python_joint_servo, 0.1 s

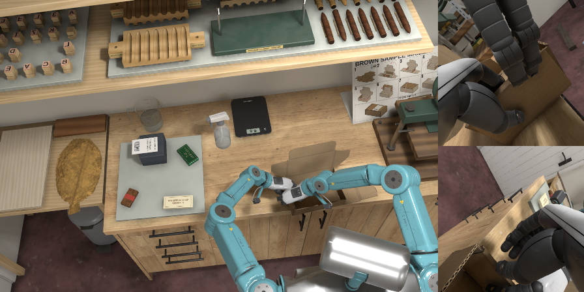R joints 114 0 -137 87 -27 10 113, 474 77 90, 30 3 -95, -12 99 0, 14, tips 15 33 124, 21 62 125, 4 62 125. L joints 87 26 -113 64 -24 45 89, 526 74 39, 0 -24 -97, 0 97 -24, 5, tips 15 -39 124, 21 -60 125, 4 -58 125. Torso joints 384. Base. Camera -240 290 1676, 54 2 -84, -8 -99 -8
right.servo_j([1.990, -0.001, -2.386, 1.524, -0.467, 0.173, 1.973])
right.gripper.move(0.014)
right.move_thumb(0.015, 0.033, 0.124)
right.move_index(0.021, 0.062, 0.125)
right.move_middle(0.004, 0.062, 0.125)
left.servo_j([1.515, 0.458, -1.978, 1.108, -0.415, 0.792, 1.561])
left.gripper.move(0.005)
left.move_thumb(0.015, -0.039, 0.124)
left.move_index(0.021, -0.060, 0.125)
left.move_middle(0.004, -0.058, 0.125)
torso.move(0.384)
base.move(0.000, 0.000, 0.000)

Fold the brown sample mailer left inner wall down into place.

right.servo_j([1.965, -0.002, -2.389, 1.510, -0.471, 0.170, 1.963])
right.gripper.move(0.015)
right.move_thumb(0.015, 0.032, 0.124)
left.servo_j([1.515, 0.457, -1.976, 1.106, -0.413, 0.796, 1.560])
left.gripper.move(0.000)
left.move_thumb(0.017, -0.049, 0.120)
left.move_index(0.022, -0.056, 0.123)
left.move_middle(0.004, -0.053, 0.123)
